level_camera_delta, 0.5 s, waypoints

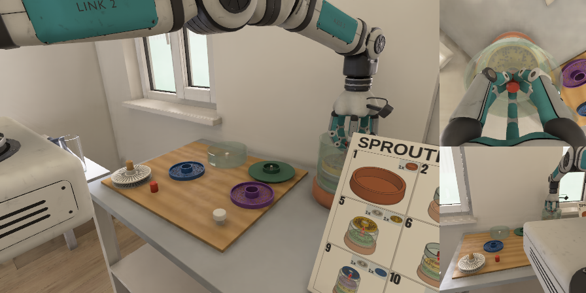R 329 276 654, 0 100 0, -74 0 67, 18, tips 0 -15 146, 15 -5 145, 10 14 145, -11 14 145, -16 -5 145. Base. Camera 434, -2 36 93, 100 6 0

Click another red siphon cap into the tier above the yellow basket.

R498513500500500500484t500523485i472509478m483476479r519474478l529509478 B500500500
